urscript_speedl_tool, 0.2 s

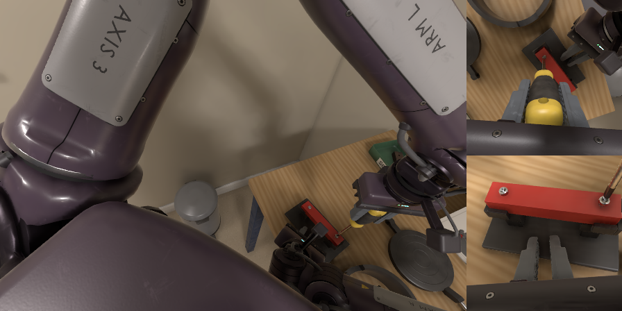R 207 623 186, 49 68 55, 74 1 -67, 13. L 266 423 162, 1 100 1, -99 1 15, 32. Base. Camera 1508, 0 80 59, 100 0 0

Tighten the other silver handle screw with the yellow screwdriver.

speedl(in_tool([0.000, 0.000, 0.000, 0.00, 0.00, 0.00]), a=5) # right
rq_move(225) # right
speedl(in_tool([0.002, -0.005, -0.003, 0.00, -0.01, -1.97]), a=5) # left
rq_move(254) # left
set_base([0.000, 0.000, 0.00])
